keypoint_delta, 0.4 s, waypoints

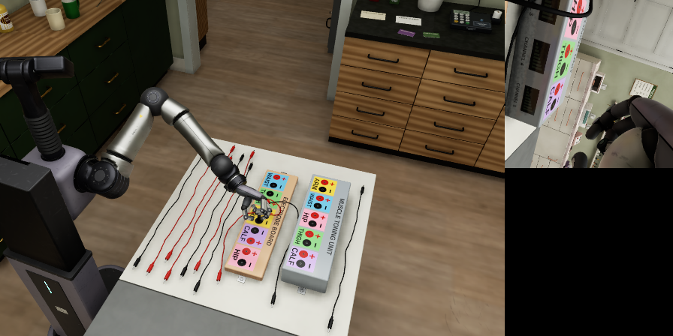R 22 1027 832, 6 54 -84, 99 -14 -2, 9, tips 14 24 90, 14 56 92, 5 36 62, -9 34 56. Base. Camera 1185, 0 69 72, 100 -1 0

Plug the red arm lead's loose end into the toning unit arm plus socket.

R431491409454547551461551535t499500500i500500500m500500500r500500500 B500500500
